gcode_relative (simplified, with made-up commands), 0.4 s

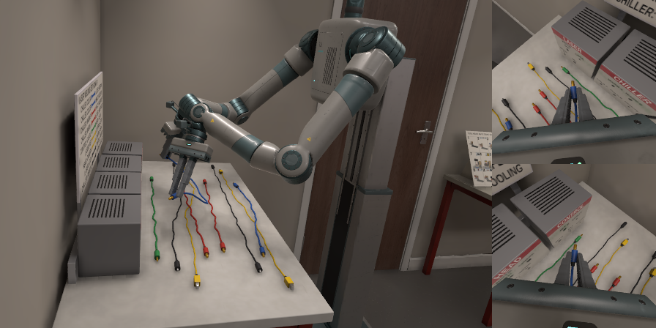R 660 -223 150, 29 -41 -86, -81 -58 0, 14. L 648 185 150, 31 40 -86, 78 -62 0, 14. Base. Camera 754 1286 598, -26 -92 -29, -96 24 11

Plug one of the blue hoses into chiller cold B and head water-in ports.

T1 G91 G1 X11.0 Y39.1 Z0.9 A0.2 B0.5 C15.5 S0.0
T2 G91 G1 X15.3 Y-30.2 Z1.1 A-0.2 B-0.2 C-14.7 S0.0
